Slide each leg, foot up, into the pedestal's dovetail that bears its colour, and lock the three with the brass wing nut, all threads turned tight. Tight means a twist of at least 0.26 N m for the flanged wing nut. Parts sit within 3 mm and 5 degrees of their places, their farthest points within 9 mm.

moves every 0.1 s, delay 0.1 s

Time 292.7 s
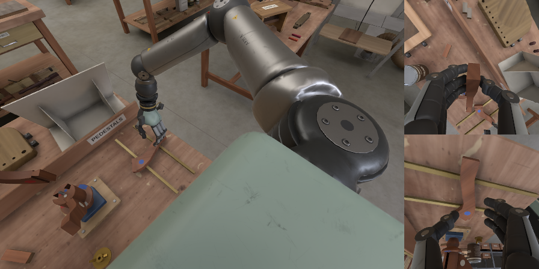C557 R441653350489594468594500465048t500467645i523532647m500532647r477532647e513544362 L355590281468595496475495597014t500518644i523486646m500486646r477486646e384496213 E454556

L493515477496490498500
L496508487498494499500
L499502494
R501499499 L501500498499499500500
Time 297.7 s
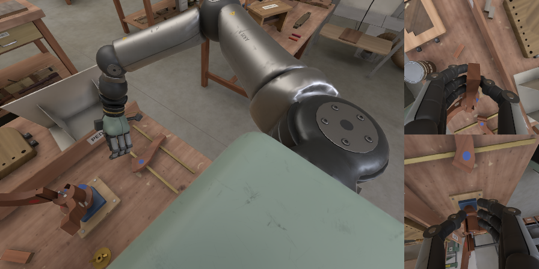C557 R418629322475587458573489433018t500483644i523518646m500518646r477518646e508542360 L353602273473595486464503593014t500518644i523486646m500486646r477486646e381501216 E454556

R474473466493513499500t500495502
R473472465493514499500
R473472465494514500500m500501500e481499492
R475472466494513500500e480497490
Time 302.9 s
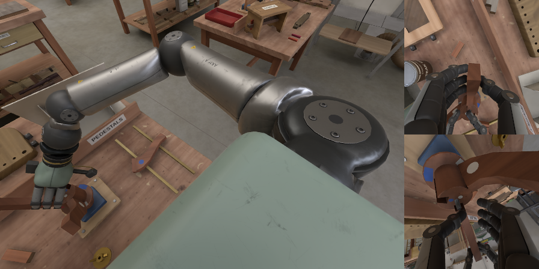C557 R384628283454576454535468412020t500481644i523519647m500519647r477519647e483557348 L353614274473595486465503594015t500519645i523487645m500487646r477487646e377508219 E454556

Rt500483504
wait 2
L499500499
R501510501 L499503499
R501512501 L500503500
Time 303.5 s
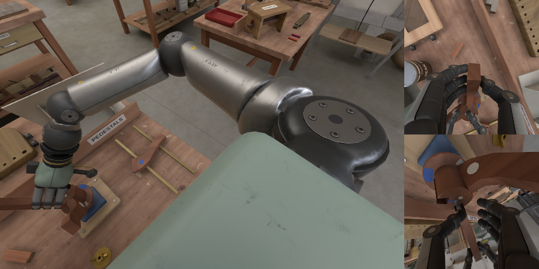C557 R384629283454576454535468412021t500480644i523519647m500519647r477519647e483558348 L353614274473595486465503594015t500519645i523487645m500487646r477487646e377508219 E454556

R501513502500500499500 L500502500
R502516502 L500505500
R501518501 L499507500
R501516501 L499505499e497510501
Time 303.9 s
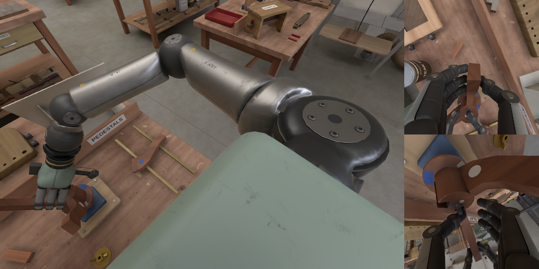C557 R384631283454576454535468412021t500480644i523519647m500519647r477519647e483559348 L353616274473595487465503594015t500519645i523487645m500487646r477487646e376509220 E454556

R502514501 Le496510499
hold
Rt500482505
hold
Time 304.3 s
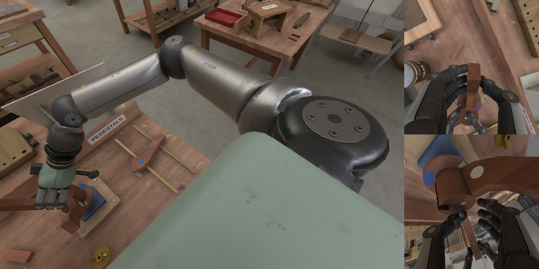C556 R383631284453576454535469412019t500482643i523519647m500519647r477519647e483559348 L352617274473595487465503593015t500519645i523487645m500487646r477487645e375511219 E454556

hold
Rt500477505i500504500m500503500r500504500 Lt500485495i500509497m500508497r500510496
Rt500472504i500507500m500507500r500507500 Lt500499500i500501500m500501500r500501500
Rt500466503i500510500m500510500r500510500 Lt500501500i500499500m500499500r500499500
R503514501t500462502i500510500m500510500r500510500
Rt500461502 Lt500500499i500499499m500499499r500499499
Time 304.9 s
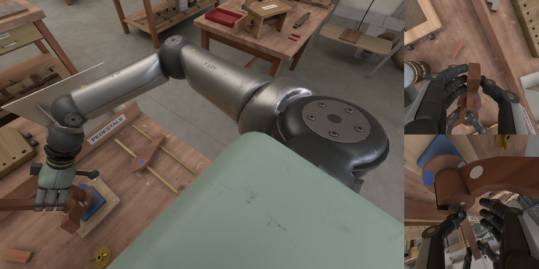C556 R383631283453575454536469412030t500479643i523527647m500527647r477527647e482559348 L352617274473595487465503593018t500521645i523485646m500485646r477485646e375511219 E454556

Rt500461501 Lt500500499i500499500m500499500r500499500
Rt500461501 Lt500504499i500495500m500495500r500495500
Rt500461501 Lt500507500i500491501m500491501r500491501
Rt500460501 L499500501t500508500i500491501m500491501r500491501
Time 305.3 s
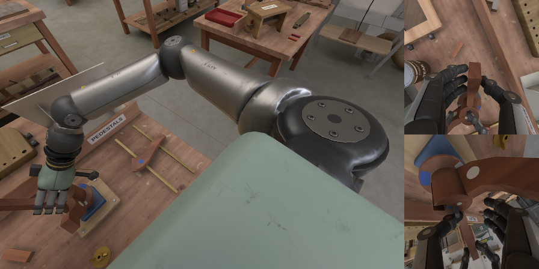C556 R383631282453575454536469412040t500474642i523532647m500532647r477532647e482559348 L352617274473595487465503593023t500524645i523482646m500483646r477483646e375512220 E454556

Lt500504500
Rt500460501 Lt500501500
Lt500498500r500498500
R501513507t500460501 L500498501i500499500m500499500
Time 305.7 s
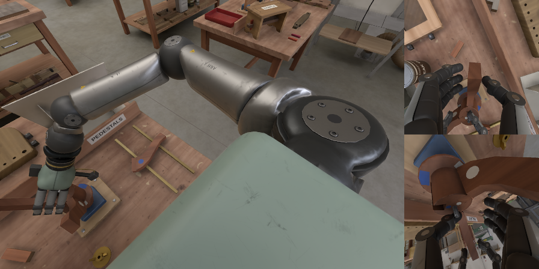C556 R383631282453575454536469412042t500472642i523532647m500532647r477532647e482559348 L352617274473595487465503593035t500529645i523475647m500475647r477475646e375512220 E454556

R501509507t500459501 L502492502
R502503507t500461500 L505482504
R503496507 L509470505
R507487514500501498500t500468498 L510468505
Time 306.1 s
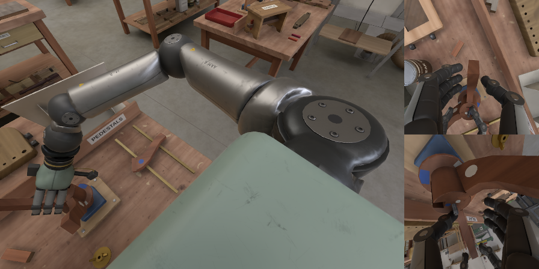C556 R384629283454576454536469412057t500457645i523532647m500532647r477532647e483558349 L355609275473595487465503594035t500527645i523475647m500475647r477474646e377507219 E454556

R515478521500500499500t500476498e514483512 L509477504
R522479523501497500500t500513501e519482515 L506487502
R526492526503493500500t500527502e520487514 L504493499
R527506529505489500500t500527501
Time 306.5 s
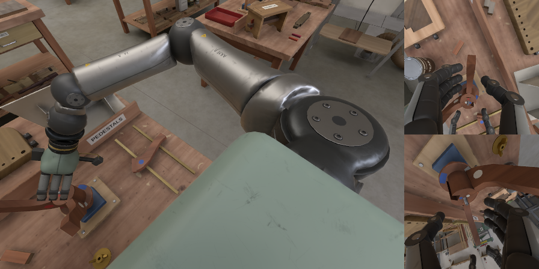C557 R391622291456577454538470412071t500443645i523532647m500532647r477532647e490551352 L357602275473595486465503593035t500527645i523475647m500475647r477474646e379503217 E454556

R528513534507486501500t500518500
R530518537507485501500t500509499
R530519537507486500500
R531520537508485500500
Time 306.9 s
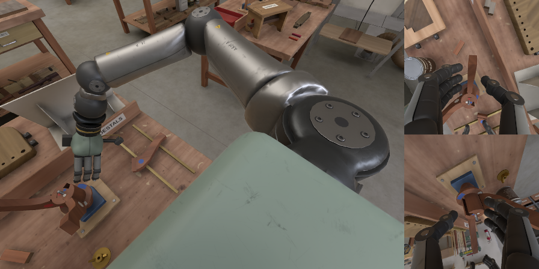C557 R406629308466582454557480421049t500465645i523532647m500532647r477532647e501548358 L357602275473595486465503593035t500527645i523475647m500475647r477474646e380503217 E454556

R531519536508485500500e511492505
R531518537508485501500t500501500e512491505
R530518536508485501500e510493504 L501500499
R531519536507486500500e509495504
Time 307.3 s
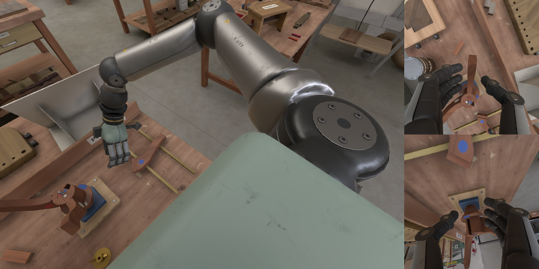C557 R419638324475587457574489434048t500466645i523532647m500532647r477532647e507546360 L357603275473595486465503593035t500527645i523475647m500475647r477474646e379504217 E454556

R530518536507486500500
R530518536508485500500
R530518535508485501500
R529517533507486501500
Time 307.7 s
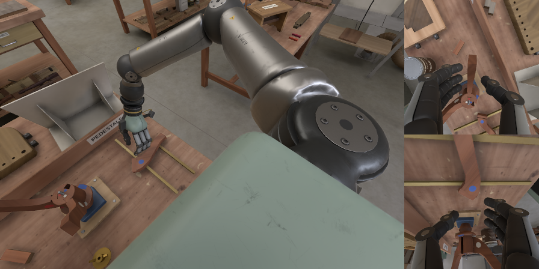C557 R433647340483591463587496451048t500466645i523532647m500532647r477532647e512544361 L357603275473595486465503593035t500527645i523475647m500475647r477474646e379504217 E454556

R526515531507488500500
R520511523506491500500
R512507514504494500500
R505503505
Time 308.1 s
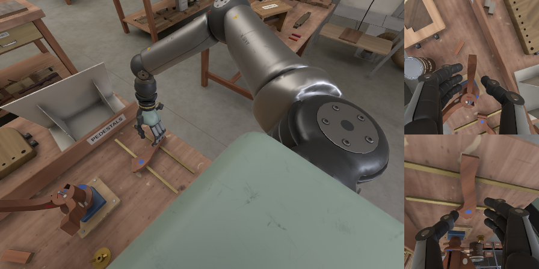C557 R441652350487594468593500464048t500466645i523532647m500532647r477532647e514543362 L357603275473595486465503593035t500527645i523475647m500475647r477474646e379504217 E454556

R502500500
R501499499
R501499499500500500500
hold
R499505497
R496516494
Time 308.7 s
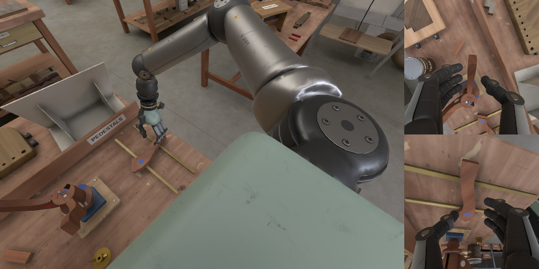C557 R442653351488594468594500465048t500466645i523532647m500532647r477532647e514544362 L357603275473595486465503593035t500527645i523475647m500475647r477474646e379504217 E454556

R493530490e481517495
R491542486
R492539486
R496524490
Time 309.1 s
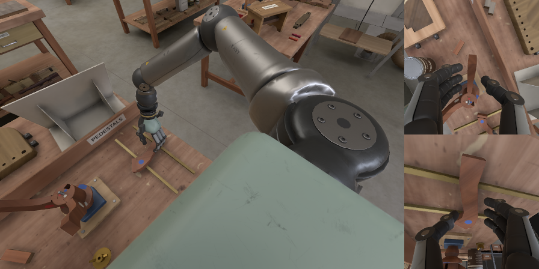C557 R438668346488594467594499465048t500466645i523532647m500532647r477532647e506553359 L357603275473595486465503593035t500527645i523475647m500475647r477474646e379504217 E454556

R499510495
hold
hold
R501499500
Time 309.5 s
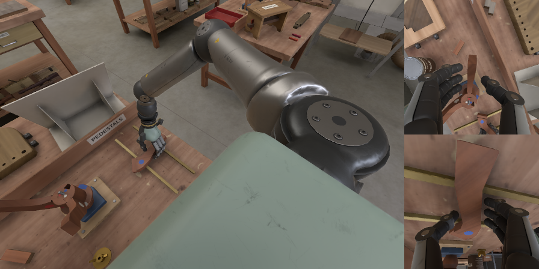C557 R438672345488594468594500465048t500466645i523532647m500532647r477532647e505555359 L357603275473595486465503593035t500527645i523475647m500475647r477474646e379504217 E454556

hold
hold
hold
R500499499
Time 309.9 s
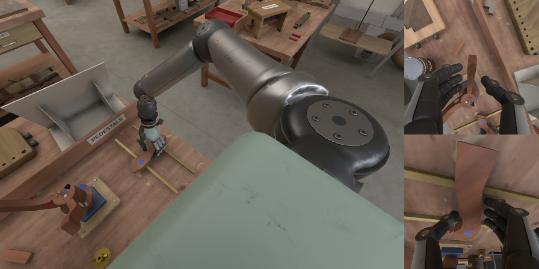C557 R437672345488594468593500465048t500466645i523532647m500532647r477532647e505555359 L357603275473595486465503593035t500527645i523475647m500475647r477474646e379504217 E454556

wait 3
Rt500504500i500496500m500496500r500496500
Rt500505500i500494500m500494500r500494500
Rt500505500
R500499499t500505500i500494500m500494500r500494500
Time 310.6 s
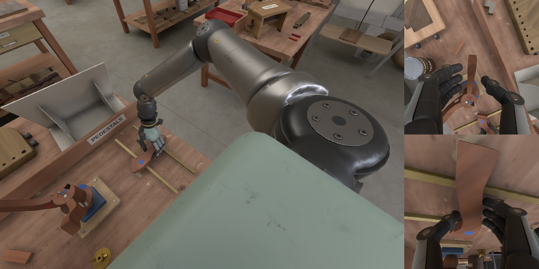C557 R437672345488594468593500465040t500470645i523527647m500527647r477527647e505555359 L357603275473595486465503593035t500527645i523475647m500475647r477474646e379504217 E454556

Rt500505500i500494500m500494500r500494500
Rt500505500i500494500m500494500r500494500
Rt500502500i500494500m500494500r500494500
Rt500507498i500497499m500496499r500496499
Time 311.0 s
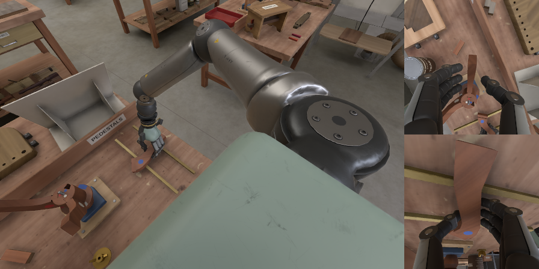C557 R437672345488594468594500465032t500472646i523522647m500522647r477522647e505555359 L357603275473595486465503593035t500527645i523475647m500475647r477474646e379504217 E454556

Rt500520493i500491497m500491497r500491497
Rt500532486i500485494m500485494r500485494
R501497499t500534483i500483493m500483493r500483493
R501493499t500534484i500482493m500482493r500482493
R500483499501499501500
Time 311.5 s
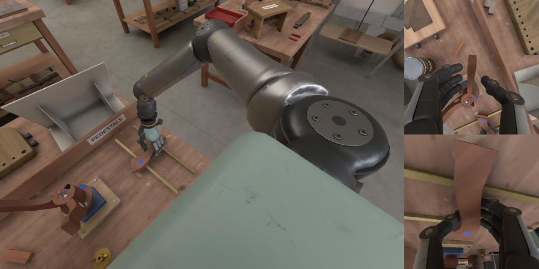C557 R437672345488594468593500464029t500475644i523521647m500521647r477522647e505555359 L357603275473595486465503593035t500527645i523475647m500475647r477474646e379504217 E454556

R499470497502498502500r500481493
R495461495504496505500
R491459491507494508500
R488461489509492510500
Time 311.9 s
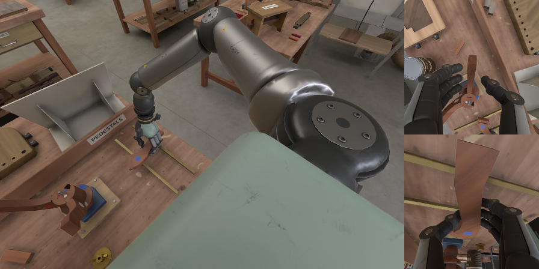C557 R436661344485595471594505468029t500475644i523521647m500521647r477522647e509548360 L357603275473595486465503593035t500527645i523475647m500475647r477474646e379504217 E454556

R486464487510491512500
R485467487511491513500e507481500
R486468487511491512500e505481499
R487470488511490512500e505485499
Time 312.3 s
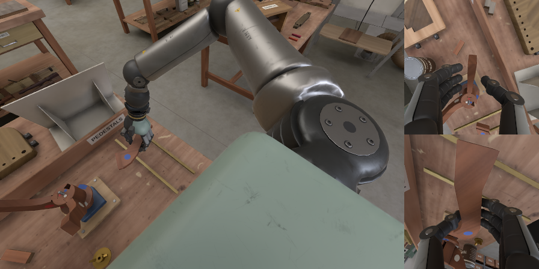C557 R429643339470594485595527484029t500475644i523521647m500521647r477522647e515536361 L357603275473595486465503593035t500527645i523475647m500475647r477474646e379504217 E454556

R486471488511490512500e504487499
R486472487511491512500e503489499
R486474487511491513500e503492499
R486476488511491513500e502493499
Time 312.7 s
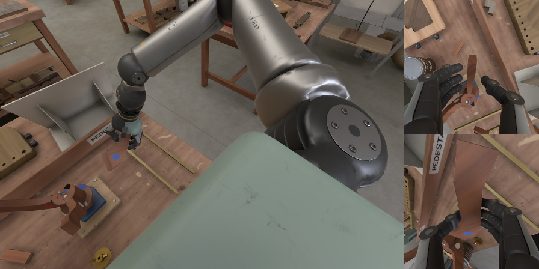C557 R422631334455589495589545504029t500475644i523521647m500521647r477522647e517531361 L357603275473595486465503593035t500527645i523475647m500475647r477474646e379504217 E454556

R486477487511490512500
R486479487511490512500
R486482488511491513500
R486483488511491513500
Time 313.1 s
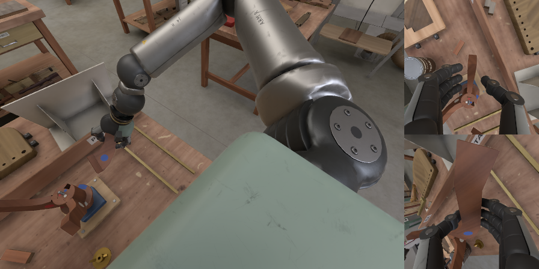C557 R415621329439579502577558526029t500475644i523521647m500521647r477522647e517529361 L357603275473595486465503593035t500527645i523475647m500475647r477474646e379504217 E454556

R486485488510491512500
R486487487511491512500
R486488487511490513500
R486490488511490513500e497511501
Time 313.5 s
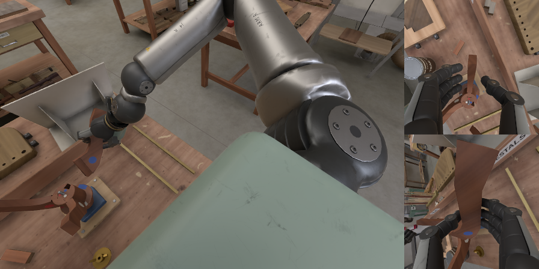C557 R409616325427568505563564543029t500475644i523521647m500521647r477522647e517531361 L357603275473595486465503593035t500527645i523475647m500475647r477474646e379504217 E454556

R487492489511491512500
R487494488510491512500
R487495488510491512500
R487495489510491512500e501530503
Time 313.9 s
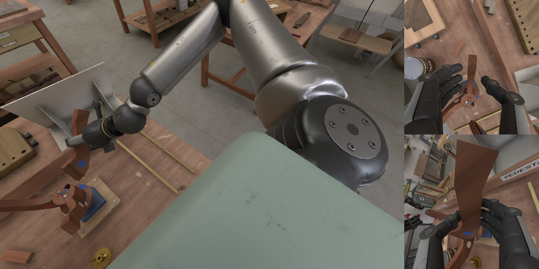C557 R401612319414551504541565564029t500475644i523521647m500521647r477522647e515538362 L357603275473595486465503593035t500527645i523475647m500475647r477474646e379504217 E454556

R487496489510491512500e500531503
R487497491510492512500e494525500
R488496490509492511500e491517497
R491498492508493509500e492514498
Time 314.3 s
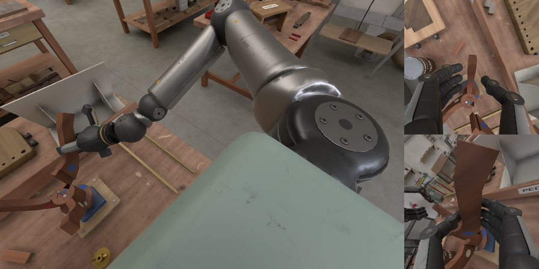C557 R395610315406535499522559578029t500475644i523521647m500521647r477522647e513549362 L357603275473595486465503593035t500527645i523475647m500475647r477474646e379504217 E454556

R494498494505496506500e496511498
R498498497502498503500e497504499
hold
hold
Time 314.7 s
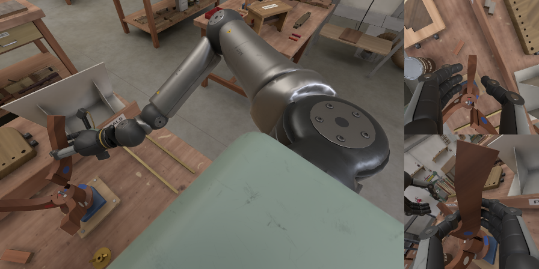C557 R392609313404528496513555582029t500475644i523521647m500521647r477522647e512551361 L357603275473595486465503593035t500527645i523475647m500475647r477474646e379504217 E454556

hold
R500502499500501500500
R499505499
R499508499500501500500
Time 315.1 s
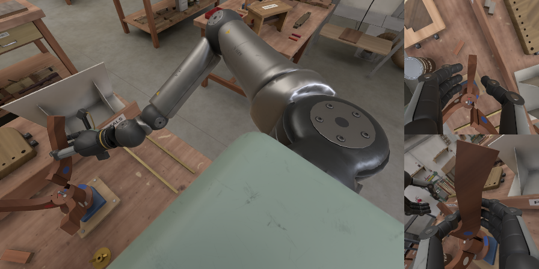C557 R392610313404528496513555582029t500475644i523521647m500521647r477522647e511552361 L357603275473595486465503593035t500527645i523475647m500475647r477474646e379504217 E454556

R499510499500502499500
R500510499
R501507499
R501508499
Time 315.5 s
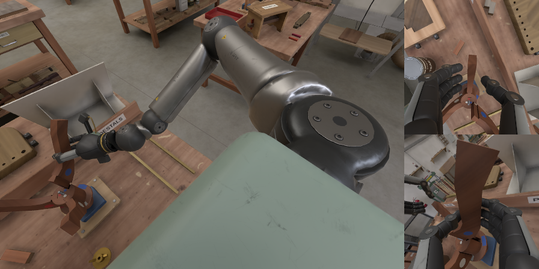C557 R391615313404529498515555582029t500475644i523521647m500521647r477522647e510555360 L357603275473595486465503593035t500527645i523475647m500475647r477474646e379504217 E454556

R501508499
R501508499t500532485m500481493
R501508499
R501507498
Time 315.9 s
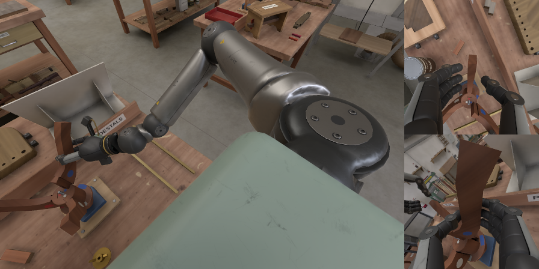C557 R391618314404529498515556582029t500475644i523522647m500521647r477521647e509557360 L357603275473595486465503593035t500527645i523475647m500475647r477474646e379504217 E454556

R501505498
hold
hold
hold
R501505496505500499500
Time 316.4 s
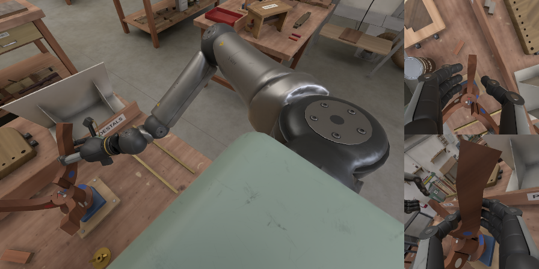C557 R391619314404529498515556581029t500475644i523522647m500521647r477521647e509558360 L357603275473595486465503593035t500527645i523475647m500475647r477474646e379504217 E454556

R501509494509500499500
R501515494
R501520497
R501524497502499499500
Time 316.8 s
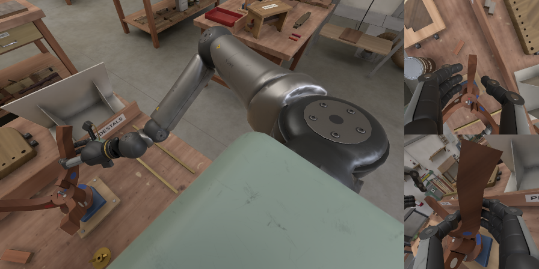C557 R391623313404529500516551585029t500475644i523522647m500521647r477521647e506562359 L357603275473595486465503593035t500527645i523475647m500475647r477474646e379504217 E454556

R501525497
R501522497
R501516497
R501509497501500499500
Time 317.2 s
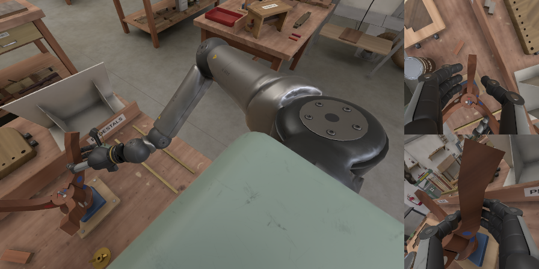C557 R391631313404529500515550585029t500475644i523523647m500522647r477521647e505567357 L357603275473595486465503593035t500527645i523475647m500475647r477474646e379504217 E454556

R502503497t500532486i500479493
R502501498499500499500
R501499499498499499500
R501498499499499500500
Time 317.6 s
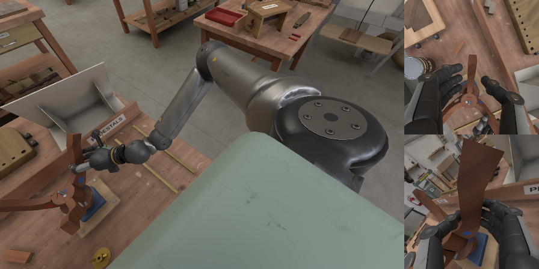C557 R391631313404529500516552584029t500475644i523522647m500522647r477521647e506567357 L357603275473595486465503593035t500527645i523475647m500475647r477474646e379504217 E454556

hold
R501498499500500500500
hold
hold
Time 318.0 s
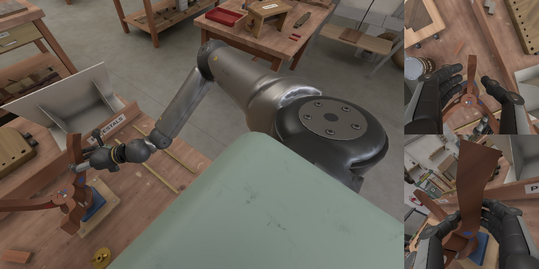C557 R391631313404530499515553583029t500475644i523522647m500522647r477521647e506567357 L357603275473595486465503593035t500527645i523475647m500475647r477474646e379504217 E454556

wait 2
Lt500503501i500496501m500497501r500496501
Lt500514504i500483503m500486503r500481503
Lt500527504i500457501m500469503r500453500
Lt500539501i500436487m500459500r500441491
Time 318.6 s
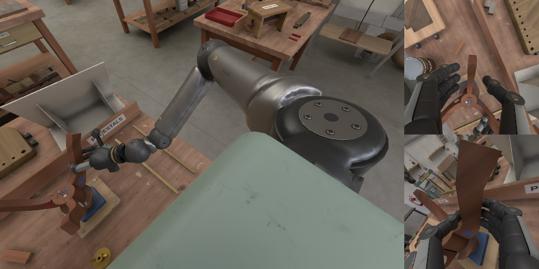C557 R391631313404530499515553583029t500475644i523522647m500522647r477521647e506567357 L357603275473595486465503593060t500538648i523456650m500461650r477454650e379504217 E454556

Lt500536497i500442480m500465496r500450485
Lt500524496m500480496r500473487
Lt500514496r500487491
Li500495495m500497499r500492494
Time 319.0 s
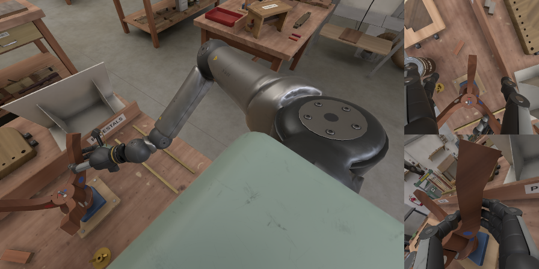C557 R391631313404530499515553583029t500475644i523522647m500522647r477521647e506567357 L357603275473595486465503593124t500570647i523401632m500428647r477407637e379504217 E454556

Lr500492493
Rt500517495i500490497m500490497r500490497 Lt500498499m500503500r500494495
Rt500501500i500499500m500499500r500499500 Lt500494500m500507500
Rt500499500i500501500m500501500r500501500 Lt500491500m500510500
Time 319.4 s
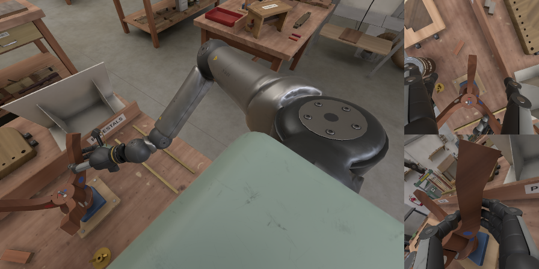C557 R391631313404529499515553583030t500474645i523522647m500522647r477522647e506567357 L357603275473595486465503593126t500573645i523401633m500429647r477398630e379504217 E454556

Lt500490500m500510500
Rt500500499i500501500m500501500r500500499 Lt500491499m500510499
Rt500499500r500501500 Lt500492499m500510499
Rt500495500i500505500m500505500r500505500 Lt500494500m500511500
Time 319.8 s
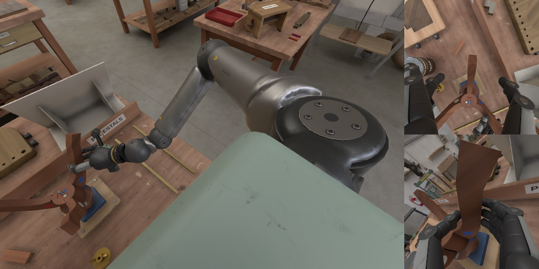C557 R391631313404529499515553583034t500473644i523524647m500524647r477524647e506567357 L357603275473595486465503593101t500561645i523402633m500442647r477397629e379504217 E454556

Rt500491500i500510499m500510499r500510500 Lt500494500m500511500
Rt500493500i500508499m500508499r500508499 Lt500493500m500511500
Rt500497501i500504500m500504500r500504500 Lt500492500m500510500
Rm500501500r500501500 Lt500491500m500505500
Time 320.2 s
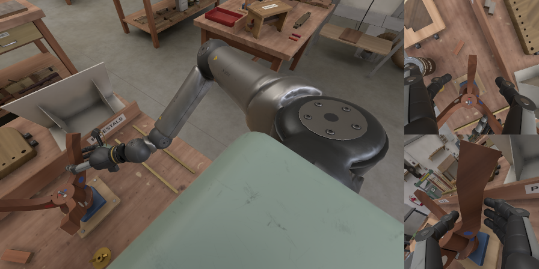C557 R391631313404529499515553583049t500466645i523532646m500532646r477532646e506567358 L357603275473595486465503593079t500554645i523402633m500456646r477397629e379504217 E454556

Rt500501500 Lt500491500m500504500
Lt500491500
Lt500501500m500505500
Lt500490499i500498498m500522496r500502502
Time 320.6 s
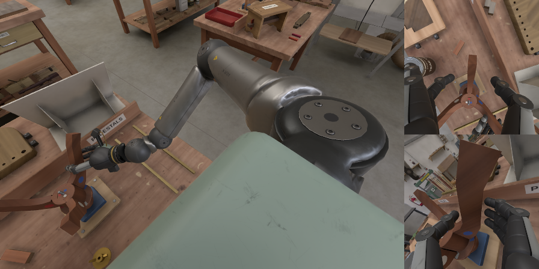C557 R391631313404529499515553583048t500467645i523532647m500532647r477532647e506567358 L357603275473595486465503593068t500546645i523402633m500460646r477397629e379504217 E454556

Lt500501499i500496496m500500501r500501500
Lt500498500m500495501
Lt500497500m500491501r500498498
Lt500497500m500495500r500498498
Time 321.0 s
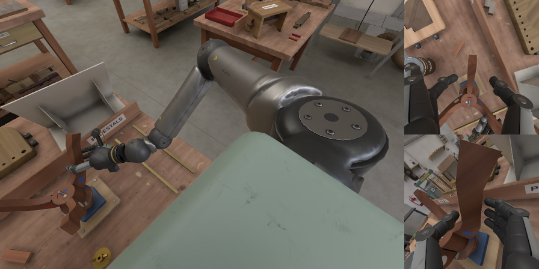C557 R391631313404529499515553583048t500467645i523532647m500532647r477532647e506567358 L357603275473595486465503593063t500543645i523403634m500463647r477401632e379504217 E454556

Lt500498500
R505498499 L501498499500499500500r500496496
R511496499e505494503 L501496497501497500500r500496496
R524492502 L502491493502494500500
